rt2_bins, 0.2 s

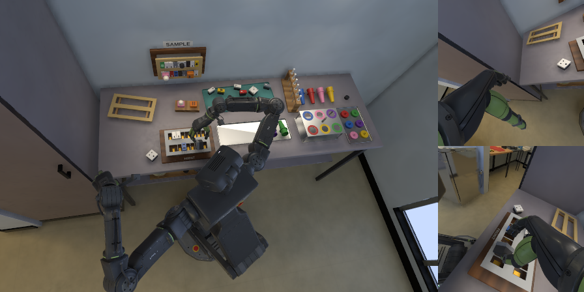R 330 -122 134, -29 15 -94, 44 90 1, 48, tips 15 15 124, 24 78 125, 7 79 125, -10 40 66, -22 39 60. L 302 357 305, 0 0 -100, -100 0 0, 96, tips 15 12 123, 21 -106 124, 4 -106 125, -13 -107 122, -28 -104 102. Base. Camera -131 301 1377, 26 -35 -90, -63 -77 11

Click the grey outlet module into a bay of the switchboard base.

0 128 128 123 128 129 123 126 128 128 128 128 128 128 128 128 128 128 128 128 128 128 128 128 128 128 128 128 128 0 128 128 128 128 128 128 128 128 128 128 128 128 128 128 128 128 128 128
